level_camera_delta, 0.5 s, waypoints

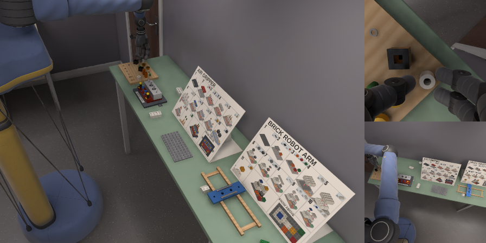R -245 955 1799, 0 100 0, 40 0 92, 25, tips 0 -25 177, 15 23 178, -15 23 178. Base. Camera 1004, 2 65 76, 100 -4 0

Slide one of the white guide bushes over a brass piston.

R501506500500500500494t500506500i500494500m500496500 B500500500
